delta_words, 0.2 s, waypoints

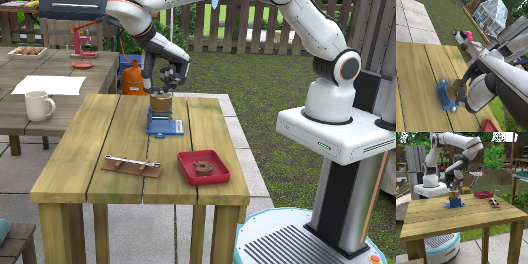R -82 369 1094, 0 100 0, 72 0 69, 3, tips 24 49 154, 25 84 157, 9 63 97, -13 59 87, -32 57 77. Base. Camera 477, 2 40 91, 100 -6 0

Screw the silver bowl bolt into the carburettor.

R right 1 down 1 away 1 ccw 17 close 2t500500500i500499500m500497506r499500503l501499505 B500500500
